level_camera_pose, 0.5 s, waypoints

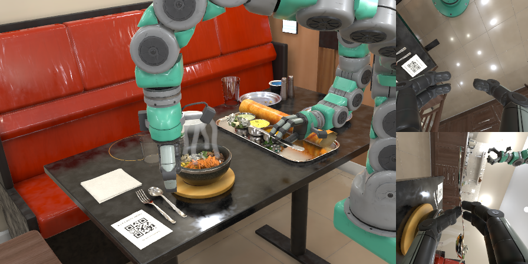R 193 537 1137, -82 2 -58, 9 -98 -17, 0, tips 0 -8 145, 12 5 144, -12 7 147. L -72 380 652, 0 100 0, 8 0 -100, 36, tips 0 27 129, 12 -26 131, -12 -26 130. Camera 711, -3 41 91, 100 7 0
R548634534418502442509402483000t500500500i500500500m500500500 L482595413500600500508500400036t500500500i500500500m500500500

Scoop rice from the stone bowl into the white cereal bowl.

R539633558410502457507402481000t500521489i500473482m500488495
